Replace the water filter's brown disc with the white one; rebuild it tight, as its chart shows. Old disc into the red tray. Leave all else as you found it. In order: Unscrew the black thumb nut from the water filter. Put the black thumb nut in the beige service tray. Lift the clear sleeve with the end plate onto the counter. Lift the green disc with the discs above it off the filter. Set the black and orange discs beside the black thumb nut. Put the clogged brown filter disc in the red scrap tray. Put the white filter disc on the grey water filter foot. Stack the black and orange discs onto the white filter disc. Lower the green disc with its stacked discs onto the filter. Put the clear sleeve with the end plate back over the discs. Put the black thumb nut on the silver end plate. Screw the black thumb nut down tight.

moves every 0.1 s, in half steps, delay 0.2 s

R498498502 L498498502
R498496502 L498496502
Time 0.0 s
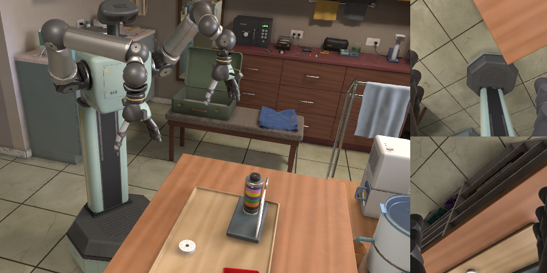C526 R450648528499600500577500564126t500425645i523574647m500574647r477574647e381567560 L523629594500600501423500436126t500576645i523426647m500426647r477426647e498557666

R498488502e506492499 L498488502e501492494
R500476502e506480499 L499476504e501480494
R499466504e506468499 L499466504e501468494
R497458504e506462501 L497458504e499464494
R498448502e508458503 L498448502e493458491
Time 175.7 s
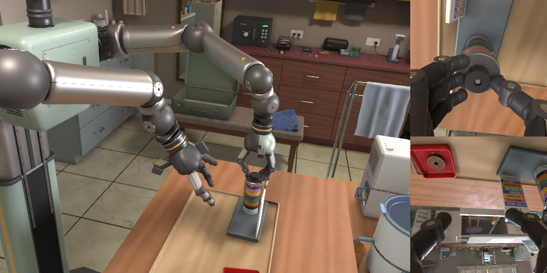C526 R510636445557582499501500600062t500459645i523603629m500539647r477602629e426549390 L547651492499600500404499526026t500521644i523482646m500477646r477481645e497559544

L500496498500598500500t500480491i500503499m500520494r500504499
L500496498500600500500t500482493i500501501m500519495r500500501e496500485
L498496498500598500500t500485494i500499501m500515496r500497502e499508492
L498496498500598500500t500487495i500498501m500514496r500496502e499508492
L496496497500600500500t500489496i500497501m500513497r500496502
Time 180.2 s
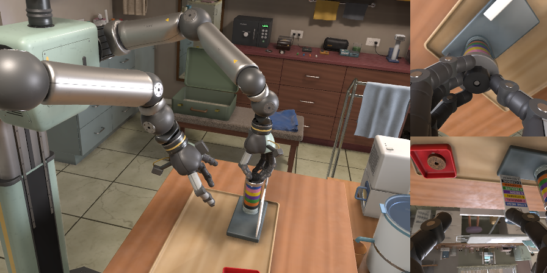C526 R510636444557582499501500600062t500459645i523603629m500539647r477602629e426549390 L547651492500600500409500458026t500521645i523487645m500477647r477486645e494549542

Lt500494498m500508498
L497496506t500498499m500503499
Lt500501500m500499500
L497496504i500499500
L497494504i500498500m500499500r500499500
L498484502t500501500i500498500m500499500r500498500
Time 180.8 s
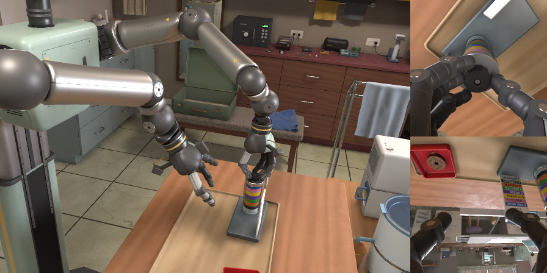C526 R510636445557583499501500600062t500459645i523603629m500539647r477602629e426549390 L547650492500600500409500458029t500523645i523487645m500476647r477486645e494548542

L498470502t500503500i500496500m500497500r500496500
L495446503t500507500i500491501m500494500r500491501
L491430507t500509500i500487501m500492499r500487501
L476426521t500510500i500485501m500491499r500486501
L460432534t500511499i500485501m500490499r500486500
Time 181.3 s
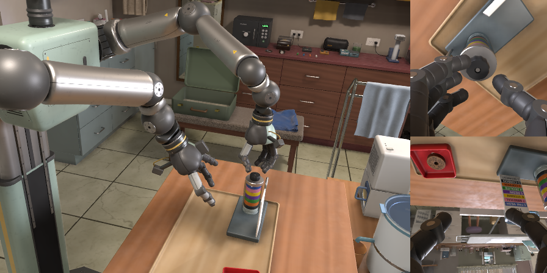C526 R510636445556583499501500600062t500459645i523603629m500539647r477602629e426549390 L547642493500600500409500458037t500527645i523481645m500472648r477480646e493544543

L446446548t500512500i500486501m500489500r500487501
L439460555t500512500i500487500m500488500r500487500
L439468555502500500500t500513500i500488500m500488500r500488500
L444472548t500513500i500488500m500488500r500488500
L456478537t500511500i500489500m500491500r500489500
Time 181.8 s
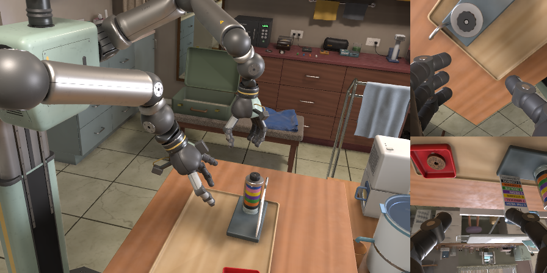C526 R510636445557582499501500600062t500459645i523603629m500539647r477602629e426549390 L534627503500600499409500458068t500542645i523460647m500456647r477459647e489530559

L472486524
L486494512m500499500
hold
hold
hold
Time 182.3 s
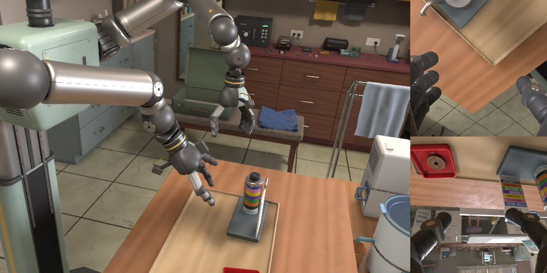C526 R510636445556583499501500600062t500459645i523603629m500539647r477602629e426549390 L526623511500600500409500458090t500554645i523447647m500446647r477447647e486525571

hold
hold
hold
hold
hold
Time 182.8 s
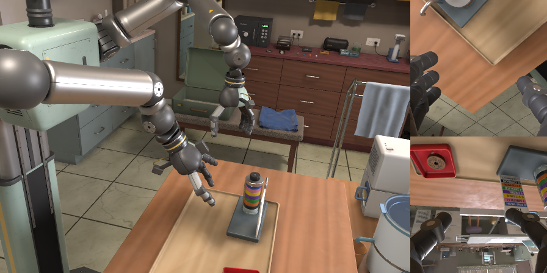C526 R510636445556583499501500600062t500459645i523603629m500539647r477602629e427549390 L526623511500600500409500458090t500554645i523447647m500446647r477447647e486525570

hold
hold
hold
hold
hold
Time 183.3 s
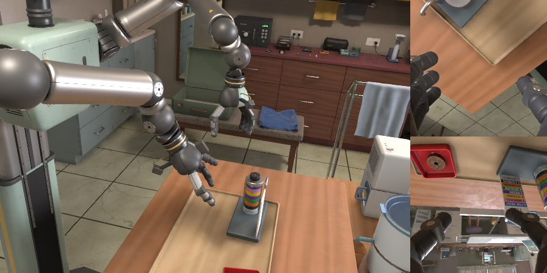C526 R510636445556583499501500600062t500459645i523603629m500539647r477602629e427549390 L526623511500600500409500458090t500555645i523447647m500446647r477447647e486525570

done
